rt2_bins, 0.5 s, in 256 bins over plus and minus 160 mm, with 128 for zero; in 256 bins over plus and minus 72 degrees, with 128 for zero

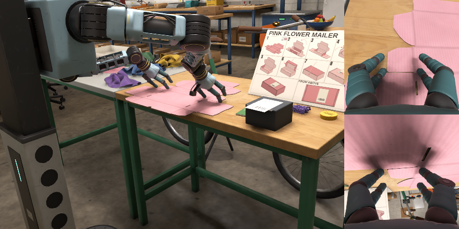R 622 -182 848, 62 5 -78, 2 100 8, 70, tips 18 -43 131, 19 43 131, -19 43 131, -19 -43 131. L 630 150 849, 65 -8 -75, -3 -100 8, 70, tips 19 43 131, 19 -43 131, -19 -42 131, -19 43 131. Base. Camera -448 -1066 1282, 64 69 -35, 71 -70 -7

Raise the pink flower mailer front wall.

0 96 132 133 128 131 128 94 129 128 128 128 128 128 128 128 128 128 128 128 97 131 133 128 135 127 95 128 128 128 128 128 128 128 128 128 128 128 128 128 128 128
